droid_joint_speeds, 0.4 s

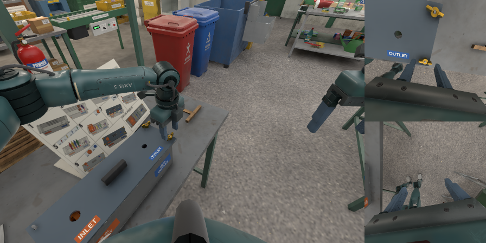R joints 97 72 -78 116 -80 106 46, 379 -328 318, 0 -1 -100, 0 -100 1, 96. L joints 86 20 -96 82 -92 83 -61, 503 59 155, 0 0 -100, 83 -55 0, 48. Torso joints 498. Base. Camera 112 3 579, 72 2 -69, 3 -100 0

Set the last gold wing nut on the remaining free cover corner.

[0.00, 0.00, 0.00, 0.00, 0.00, 0.00, 0.00, 0.13, 0.16, 0.02, 0.10, 0.04, 0.13, 0.18, 0.00, 0.57, 0.000, 0.000, 0.000, 0.000]
